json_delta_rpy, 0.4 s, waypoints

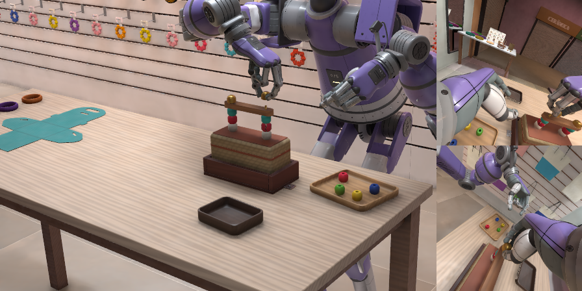R 537 106 225, -1 0 -100, -4 100 0, 15, tips 15 31 124, 24 61 126, 6 61 125, -10 43 56. L 513 259 226, 30 -76 -57, -93 -37 0, 22, tips 15 -21 125, 15 -73 125, 6 -44 74, -10 -40 66. Base. Camera 1856 1077 736, -71 -60 -36, -63 77 -5

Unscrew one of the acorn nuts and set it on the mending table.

{"right": {"position": {"x": -65.4, "y": -27.2, "z": -39.0}, "rotation": {"roll": -0.1, "pitch": -0.1, "yaw": -14.2}, "grip": 0.00, "thumb": {"thumb_x": 0.0, "thumb_y": 11.0, "thumb_z": -3.0}, "index": {"index_x": -0.9, "index_y": -4.8, "index_z": -1.3}, "middle": {"middle_x": 0.0, "middle_y": -6.0, "middle_z": -2.0}, "ring": {"ring_x": 0.0, "ring_y": 0.0, "ring_z": -0.1}}, "left": {"position": {"x": 0.0, "y": 0.1, "z": -0.2}, "thumb": {"thumb_x": 0.1, "thumb_y": 0.3, "thumb_z": 0.0}, "index": {"index_x": -0.2, "index_y": -0.2, "index_z": 0.0}, "middle": {"middle_x": -0.1, "middle_y": 0.1, "middle_z": -0.7}, "ring": {"ring_x": 0.0, "ring_y": 0.0, "ring_z": 0.1}}, "base": {"forward": -0.1, "left": 0.1, "turn_left": 0.0}}
